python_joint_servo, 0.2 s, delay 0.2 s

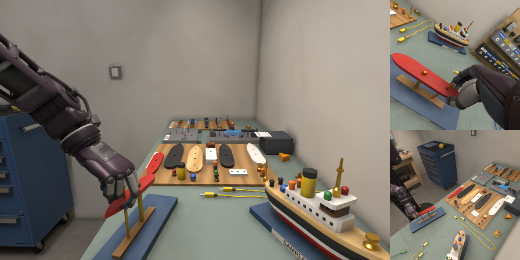R joints 40 101 -85 108 33 -48 116, 290 -550 123, 3 3 -100, 37 -93 -1, 21, tips 12 22 105, 19 56 105, 5 54 105, -8 36 47, -18 35 42. Torso joints 805. Base. Camera 76 -892 357, 76 59 -26, 61 -79 -1
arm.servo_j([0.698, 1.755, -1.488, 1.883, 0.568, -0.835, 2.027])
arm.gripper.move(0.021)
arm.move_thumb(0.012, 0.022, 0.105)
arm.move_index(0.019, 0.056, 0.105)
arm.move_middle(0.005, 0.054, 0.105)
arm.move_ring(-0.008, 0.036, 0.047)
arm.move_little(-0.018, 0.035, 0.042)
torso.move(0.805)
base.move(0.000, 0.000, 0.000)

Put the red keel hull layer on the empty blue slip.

arm.servo_j([0.653, 1.640, -1.582, 1.760, 0.400, -0.736, 2.228])
arm.gripper.move(0.005)
arm.move_thumb(0.015, 0.040, 0.099)
arm.move_index(0.018, 0.047, 0.102)
arm.move_middle(0.005, 0.047, 0.102)
arm.move_ring(-0.009, 0.037, 0.047)
arm.move_little(-0.018, 0.035, 0.043)
